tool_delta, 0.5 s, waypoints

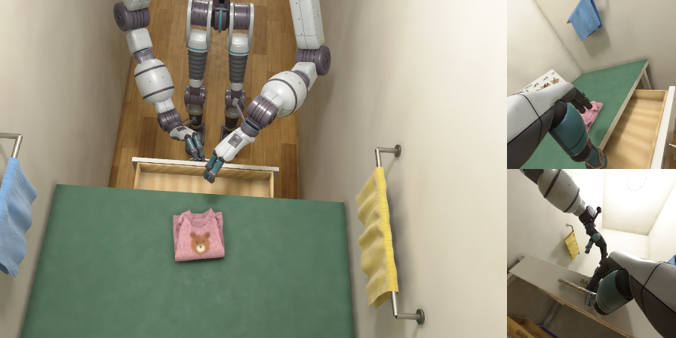R -29 1670 890, 46 30 -84, 14 -95 -26, 0, tips 22 48 153, 30 72 154, 7 62 152. L 45 1461 756, -18 97 -17, 59 24 77, 100, tips 21 2 153, 30 -118 155, 6 -118 155. Base. Camera 2385, 10 88 46, 99 -11 0

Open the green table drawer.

R546476424500500499500t503522492i499485494m499497498 L500500499500500500499t500500500 B500500500
